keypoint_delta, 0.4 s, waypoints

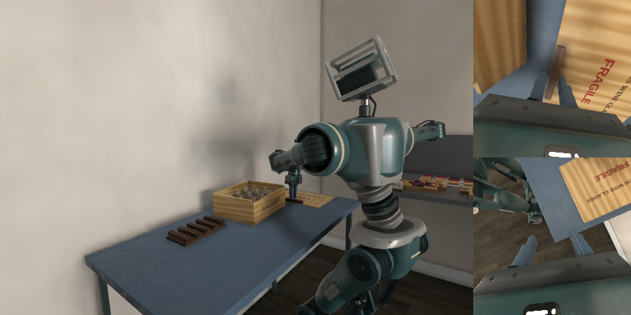R 641 321 1401, -40 87 -29, -59 0 80, 64. L 293 444 1405, -7 99 -8, 65 10 75, 25. Base. Camera 1281, -1 15 99, 100 4 0

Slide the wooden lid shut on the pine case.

R500501500499500500500499500 L500520500499500503498501503 B500500500
